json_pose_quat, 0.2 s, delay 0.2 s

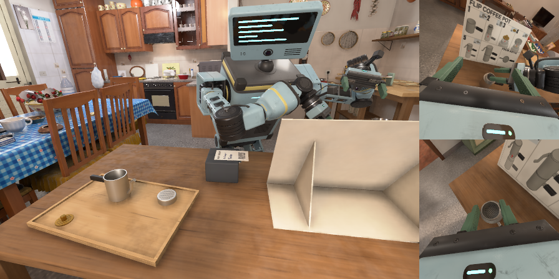R 487 100 129, 58 41 -70, 58 -81 0, 44. L 461 216 266, 71 -59 -38, -57 -80 19, 110. Base. Camera 1019 -518 389, -90 24 -37, 28 96 -3
{"right": {"position": [0.487, 0.100, 0.129], "rotation": [0.115, -0.879, -0.282, -0.367], "gripper": 0.044}, "left": {"position": [0.461, 0.216, 0.266], "rotation": [0.244, 0.807, -0.200, 0.499], "gripper": 0.110}, "base": [0.000, 0.000, 0.000]}

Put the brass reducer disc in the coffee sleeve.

{"right": {"position": [0.493, 0.044, 0.169], "rotation": [0.107, -0.887, -0.256, -0.368]}}
